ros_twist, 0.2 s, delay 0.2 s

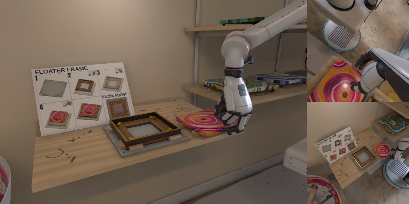R 379 288 907, 58 -2 -81, -81 7 -58, 60, tips 21 26 177, 34 107 178, 9 107 178, -14 58 94, -30 56 84. Base. Camera -139 953 1240, 80 -52 -30, -55 -84 -2

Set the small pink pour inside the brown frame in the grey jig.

twist: {linear: {x: 0.016, y: 0.000, z: -0.041}, angular: {x: 0.00, y: 0.00, z: 0.00}}
gripper: {position: 0.060}
thumb: {thumb_x: 0.000, thumb_y: 0.000, thumb_z: 0.000}
index: {index_x: 0.000, index_y: 0.000, index_z: 0.000}
middle: {middle_x: 0.000, middle_y: 0.000, middle_z: 0.000}
ring: {ring_x: 0.000, ring_y: 0.000, ring_z: 0.000}
little: {little_x: 0.000, little_y: 0.000, little_z: 0.000}
cmd_vel: {linear: {x: 0.000, y: 0.000}, angular: {z: 0.00}}
